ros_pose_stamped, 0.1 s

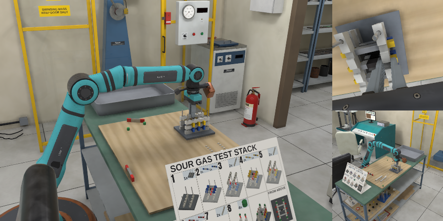R 595 597 103, 0 0 -100, -75 66 0, 13. Base. Camera 1065 -829 758, -37 84 -39, 92 40 1
pose: {position: {x: 0.5947, y: 0.5971, z: 0.1030}, orientation: {x: -0.411, y: 0.912, z: 0.000, w: 0.001}}
gripper: {position: 0.0135}
base: {forward: 0.0000, left: 0.0000, turn_left: 0.000}

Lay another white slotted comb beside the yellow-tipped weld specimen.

pose: {position: {x: 0.5946, y: 0.5971, z: 0.1023}, orientation: {x: -0.411, y: 0.912, z: 0.000, w: 0.001}}
gripper: {position: 0.0283}
base: {forward: 0.0002, left: -0.0001, turn_left: 0.000}
